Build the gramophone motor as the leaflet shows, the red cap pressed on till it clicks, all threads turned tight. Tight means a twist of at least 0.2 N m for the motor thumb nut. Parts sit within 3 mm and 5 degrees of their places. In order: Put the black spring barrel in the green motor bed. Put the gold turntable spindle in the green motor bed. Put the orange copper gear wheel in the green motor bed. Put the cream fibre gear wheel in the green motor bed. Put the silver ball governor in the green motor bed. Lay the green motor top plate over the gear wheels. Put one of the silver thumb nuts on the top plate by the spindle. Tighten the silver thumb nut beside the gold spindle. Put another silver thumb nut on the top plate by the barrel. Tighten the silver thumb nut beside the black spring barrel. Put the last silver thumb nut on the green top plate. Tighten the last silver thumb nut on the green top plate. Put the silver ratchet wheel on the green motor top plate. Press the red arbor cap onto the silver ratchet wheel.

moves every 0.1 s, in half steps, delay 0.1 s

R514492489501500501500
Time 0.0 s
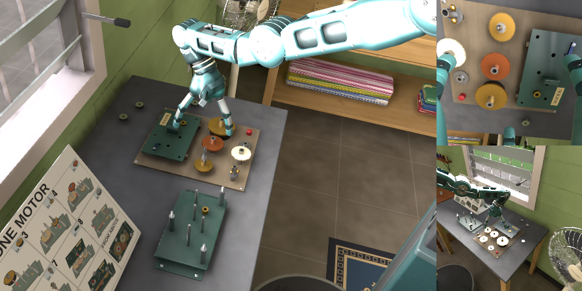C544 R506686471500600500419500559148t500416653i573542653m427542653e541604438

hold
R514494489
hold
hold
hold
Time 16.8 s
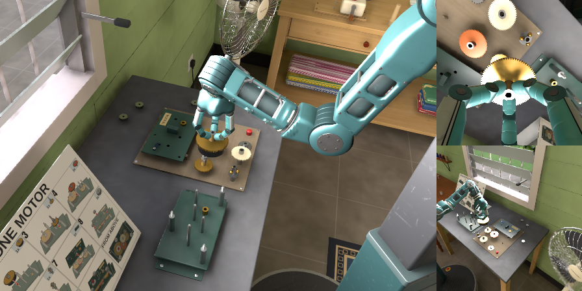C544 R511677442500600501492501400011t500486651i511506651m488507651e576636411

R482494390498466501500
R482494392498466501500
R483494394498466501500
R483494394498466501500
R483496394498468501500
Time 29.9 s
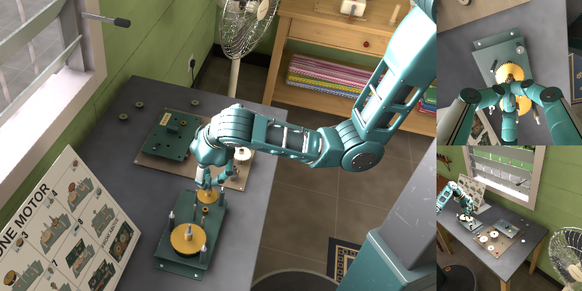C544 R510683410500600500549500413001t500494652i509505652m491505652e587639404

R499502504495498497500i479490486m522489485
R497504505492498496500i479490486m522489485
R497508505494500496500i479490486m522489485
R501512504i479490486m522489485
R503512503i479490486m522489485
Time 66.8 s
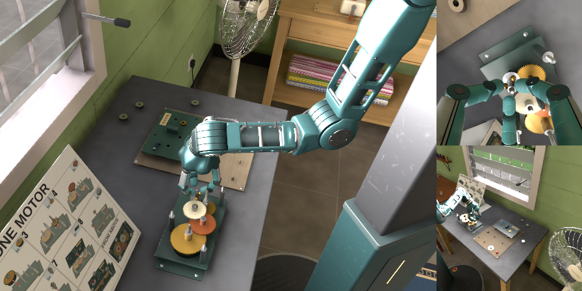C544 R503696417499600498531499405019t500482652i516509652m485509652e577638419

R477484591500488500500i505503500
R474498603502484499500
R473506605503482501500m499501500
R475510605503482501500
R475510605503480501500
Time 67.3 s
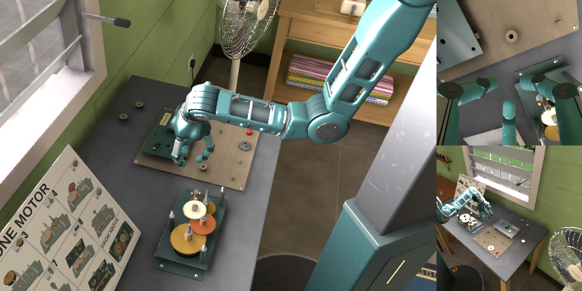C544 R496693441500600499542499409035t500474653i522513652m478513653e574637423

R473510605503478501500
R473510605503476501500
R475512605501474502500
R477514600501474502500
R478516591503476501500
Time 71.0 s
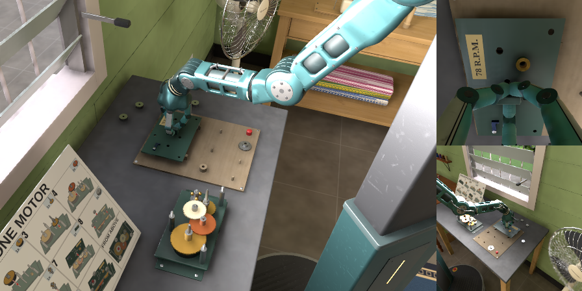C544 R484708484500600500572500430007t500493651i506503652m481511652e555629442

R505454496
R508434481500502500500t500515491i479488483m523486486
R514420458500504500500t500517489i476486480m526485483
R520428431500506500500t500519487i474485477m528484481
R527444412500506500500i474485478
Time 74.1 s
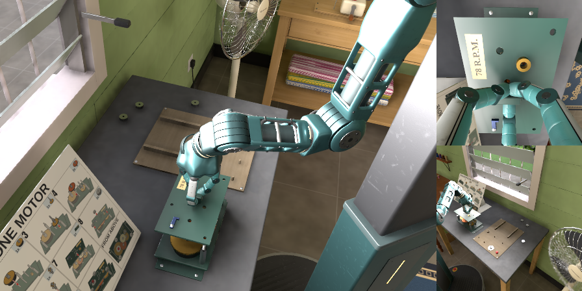C544 R503685402499600496573498431006t500494650i505503651m481511652e581639418

R504510501
R503510501
R503510501
R504510501
R504510501
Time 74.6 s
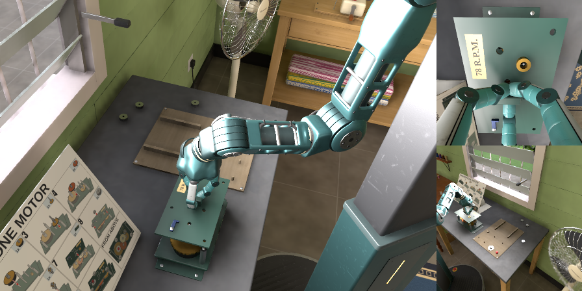C544 R503688402499600496573498431006t500494650i505503651m481511652e582639418

R503510501
R503510501
R504510501
R504510501
R503510501
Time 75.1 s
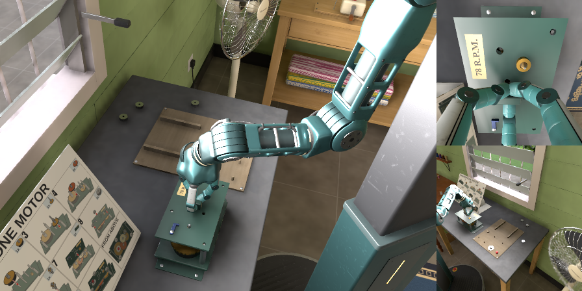C544 R503691402499600496573498431006t500494650i505503651m481511652e582639418

R503510501
R503510501
R504508501
R504510501
R504508501
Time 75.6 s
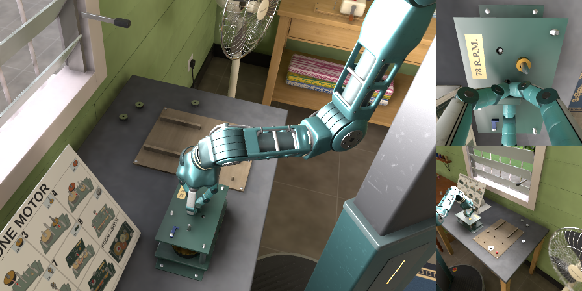C544 R503694402499600496573498431006t500494650i505503651m481511652e582639418

hold
hold
Rt500518488i475486478m528484482
R503500501t500510493i484491486m521488488
Rt500494499i502501496m508495496
Rt500485502i515509501m498501500
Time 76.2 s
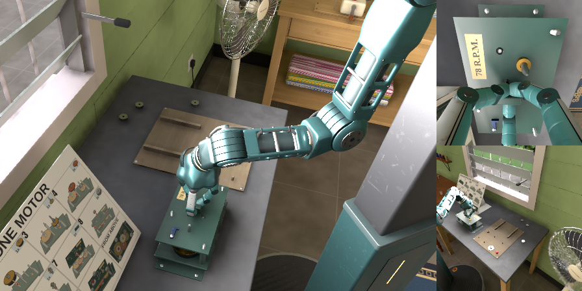C544 R503695402499600496573498431007t500493650i506503651m481511652e582639418

Rt500481503i517510502m497502501
Rt500482503i517510503m496502501
Rt500493501i508504502
Rt500499500i501501500m499501500
Rt500502500
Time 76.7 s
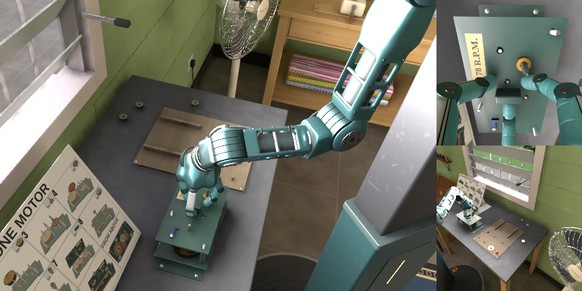C544 R503695402499600496573498431037t500473653i524514653m477513653e582639418

R504500501i498499500
Rt500501500
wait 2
R503484503
R504462505t500498500i502501500m499501500
R504440518500502500500
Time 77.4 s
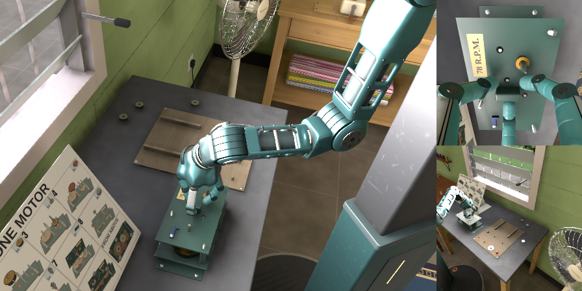C544 R503692402499600496573498431034t500474653i522513653m478513652e582639418

R502428533500506500500
R502438558500510500500
R502456579502512499500
R501480594502514499500
R501498602502516499500
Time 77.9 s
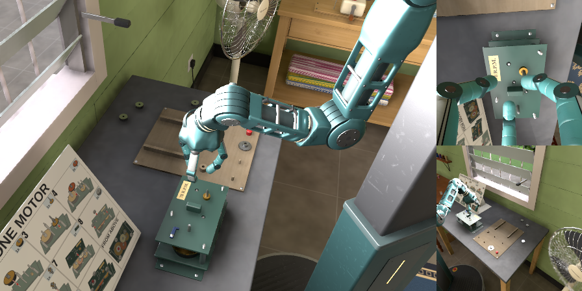C544 R503677416498600496567498426038t500473653i524514653m477514653e582639420

R502506604502518499500
R502510604502518499500
R500510605502516499500
R500512605502514499500
R500510605504512501500
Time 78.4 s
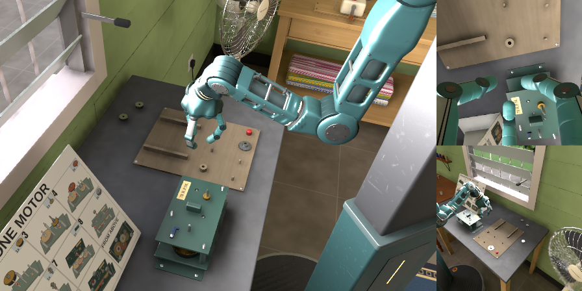C544 R502678444499600497555498416038t500472653i524514653m477514653e580639423

R500510605504512501500
R500510605502510499500
R502510604502508499500
R502510604503508501500
R501510602503506501500
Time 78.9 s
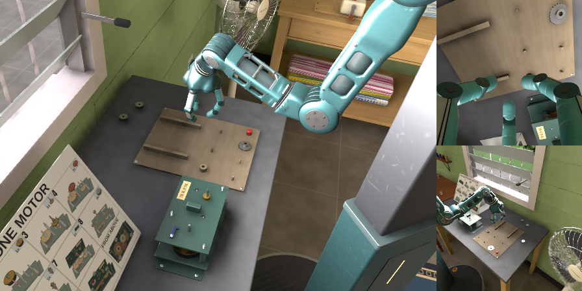C544 R502681472499600498546499411038t500472653i524514653m477514653e574637430

R502510604502504499500
R501510602502502499500
R500508605502502499500
R501508602
R501508596504500501500
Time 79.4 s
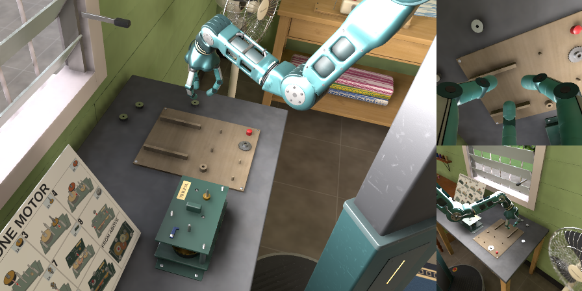C544 R501683501500600498544499410038t500472653i524514653m477514653e565632443

R503508587504498501500
R502506566
R503504543
R504502520
R504500505
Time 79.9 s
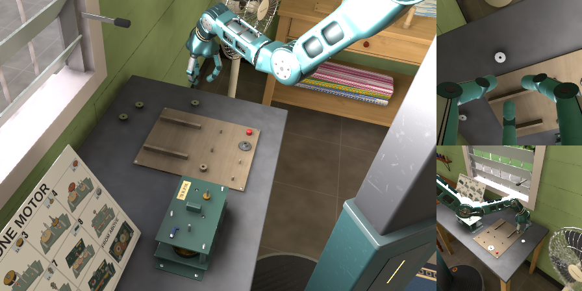C544 R501685519500600500544500410038t500472653i524514653m477514653e559625456

hold
hold
hold
hold
R503500497
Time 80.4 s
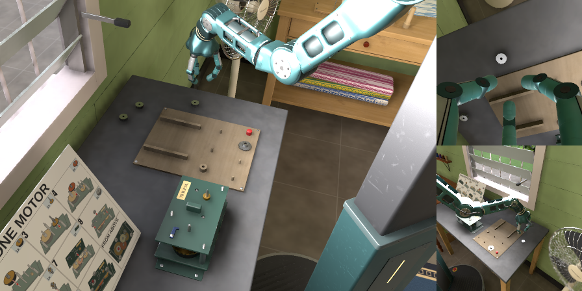C544 R501685519500600500544501410038t500472653i524514653m477514653e559625457

hold
hold
hold
B503500500
B512500500
B519500500
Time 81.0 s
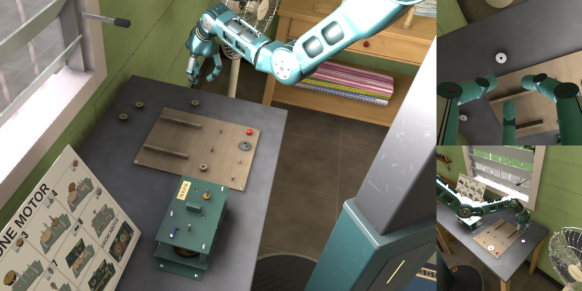C544 R501684519499600501544501410038t500472653i524514653m477514653e559625457

B517500500
hold
hold
hold
hold
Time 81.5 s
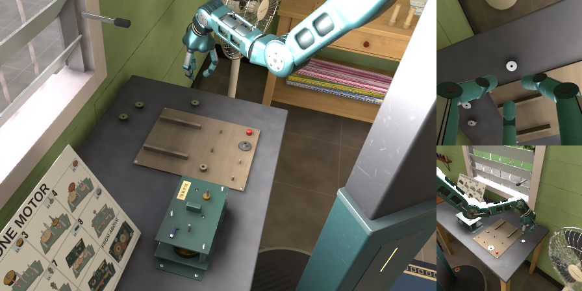C544 R498686527500600500544500410038t500472653i524514653m477514653e556625462

hold
R492502488501498497500
hold
hold
hold
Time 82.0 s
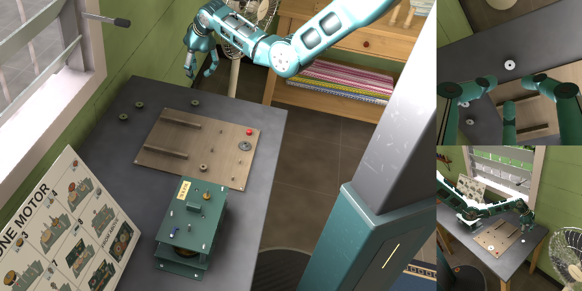C544 R498685525500600500545500411038t500472653i524514653m477514653e555626460

hold
R506502500
R505516503e487504512
R506532506e487522511
R511546507e486532509
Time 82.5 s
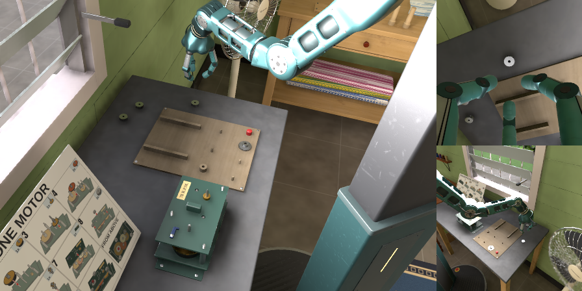C544 R498686523500600501545501411038t500472653i524514653m477514653e556627461

R511552509e485532507
R511552509e484532503
R508544506e483534499
R505542503e482536497
R501538497e482536497
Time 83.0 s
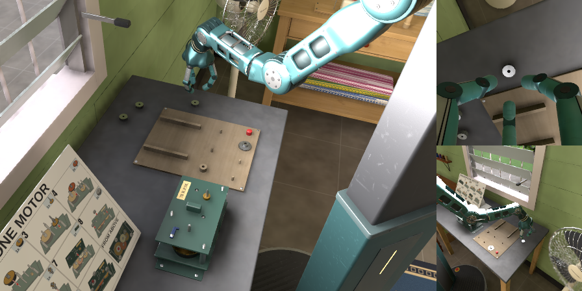C544 R499699524500600500545500411038t500472653i524514653m477514653e556638462

R501526496e482532497
hold
hold
hold
R502502493
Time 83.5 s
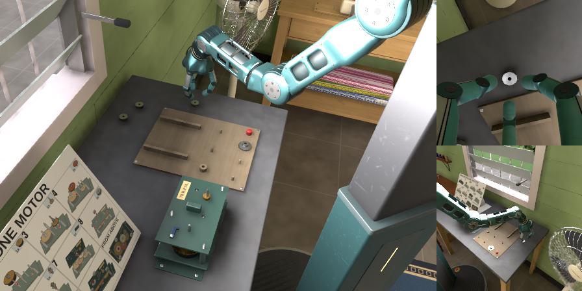C544 R499704525500600500545500411038t500472653i524514653m477514653e556645461

hold
R501502497
R501510497
R502518499
R504518501
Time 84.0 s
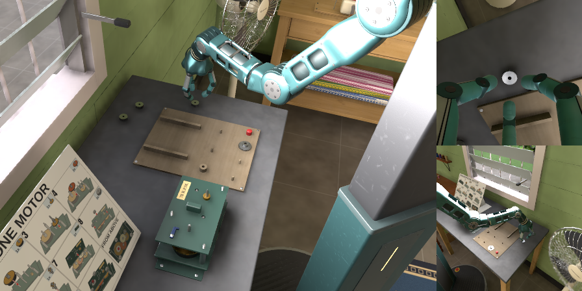C544 R498706524500600500545500411038t500472653i524514653m477514653e555645461

R504516501
hold
R505502503
hold
hold
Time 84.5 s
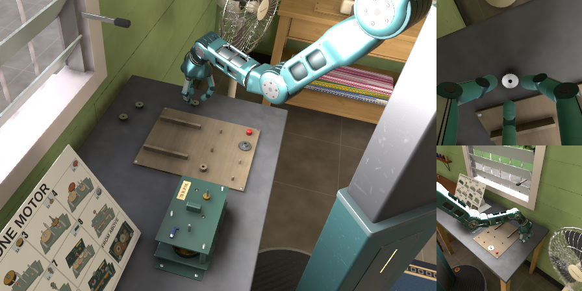C544 R498709524500600501545500411038t500472653i524514653m477514653e555645462

R510516505
R513530506t500503500i497498500m503499500
R511534503t500505500i495497500m504497500
R506528500t500505500
R504516499t500505500i495497500m505497500
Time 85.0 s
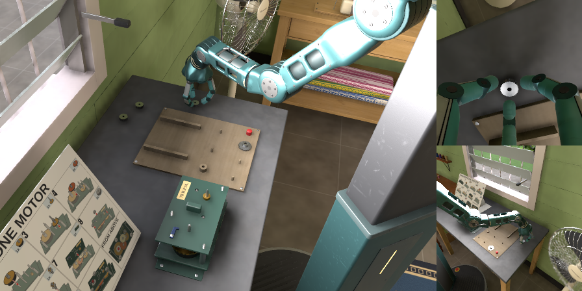C544 R499714525500600500545500411033t500475653i522513653m478512653e555644463

Rt500505500i495497500m505497500
R503500497t500501499i499499499m501499499
Rt500507497i491495496m508495496
Rt500511495i487492493m513492493
Rt500514494i482490490m517490491
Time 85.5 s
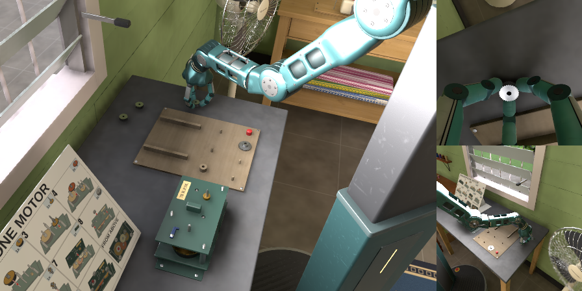C544 R499716525500600500545500411022t500481652i516509652m483510652e555644463

Rt500516492i480489488m520488488
Rt500515493
R504498499m519489489
R504490499i481489489e482482504
R504478501e482468504
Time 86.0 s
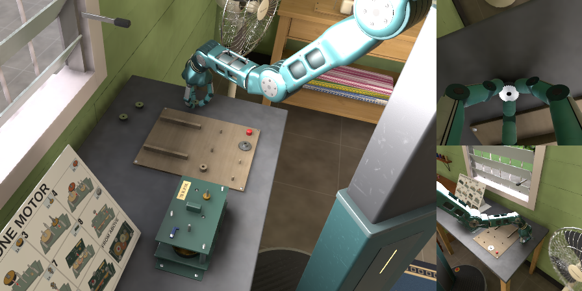C544 R499716525500600500545500411018t500483651i515509651m485509651e555644463

R506472500e482462504
R506478500e484468501
hold
Rt500514493i482490489m518490489
hold
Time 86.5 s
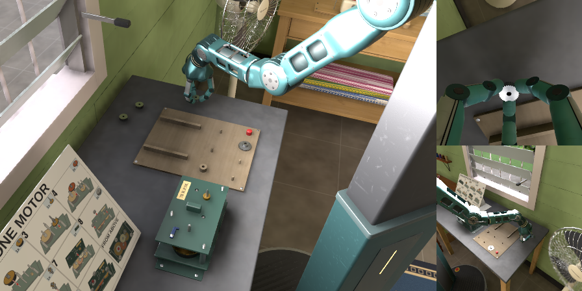C544 R499711525500600501545501411018t500482651i515509652m485509651e555639464

hold
hold
R506484487500498500500
R510470472500496500500
R516466445500492500500
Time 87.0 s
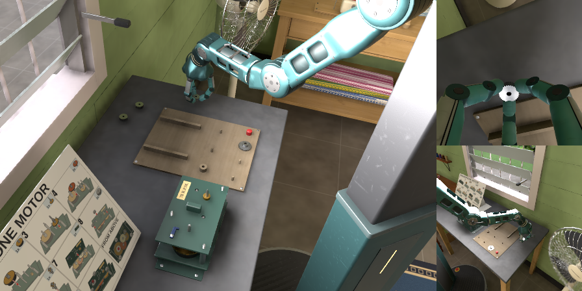C544 R499709523500600501546501411018t500482651i515509651m485509651e556640463

R519466421500490500500
R523472407497488499500
R525476400497484499500
R524480398500482500500
R524482398500482500500
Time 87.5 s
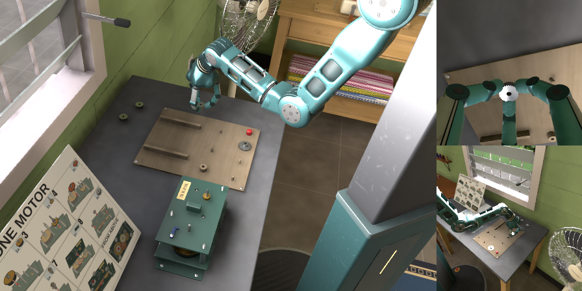C544 R504700498500600501557501418018t500482651i515509651m485509651e570651443

R525482400497480499500
R525482402497478499500
R525482402497476499500
R525482400497474499500
R524482398498472501500
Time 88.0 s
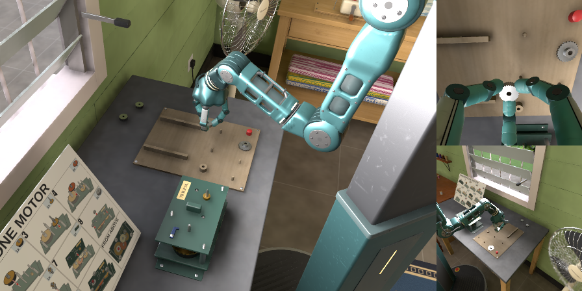C544 R509695473500600502571501430018t500482651i515509651m485509651e581654432

R524482398498470501500
R525482400497468499500
R523482402497466499500
R522484405497464499500
R521486409497464499500
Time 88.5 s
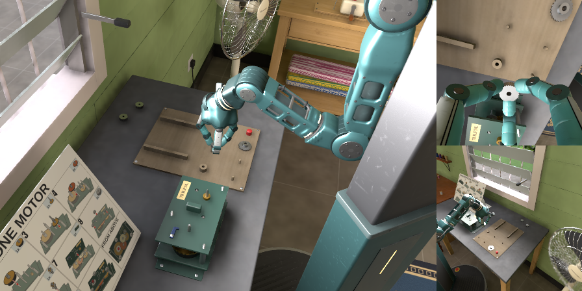C544 R515689446500600502589501453018t500482651i515509651m485509651e594654426

R521486414497464499500
R519488416496464501500
R519494422497464499500
R516498432497468499500
R511504450498476501500
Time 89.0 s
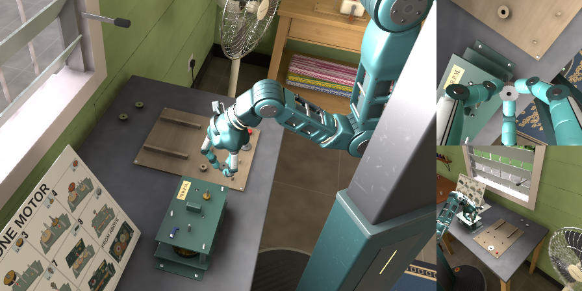C544 R519685423500600501599500485018t500482651i515509651m485509651e601653429

R509510470498484501500
R506510486
hold
hold
hold
hold
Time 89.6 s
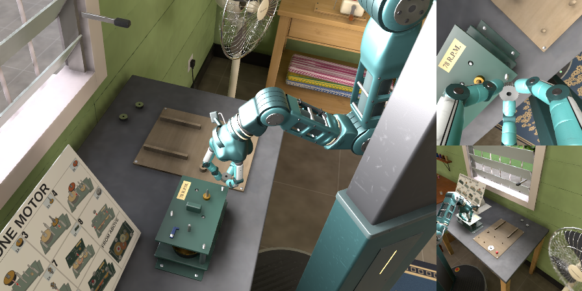C544 R521686417500600500600500494018t500482651i515509651m485509651e602653431

hold
R501504504
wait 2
R503502503
hold
R503502501
R500504500
R497506499501500502500
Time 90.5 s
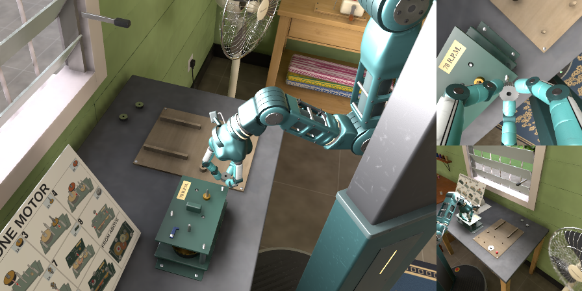C544 R520686418500600500600500494018t500482651i515509651m485509651e602653431

R499510498
R503514501
R504514501
R503512501
R503514501
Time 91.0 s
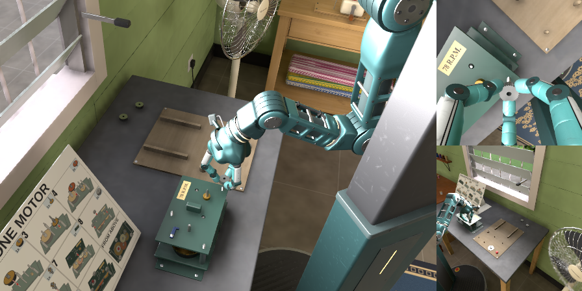C544 R520689417499600501600501494018t500482651i515509651m485509651e603653431

R503514503
R503514501
R503514501
R504514501
R505514503
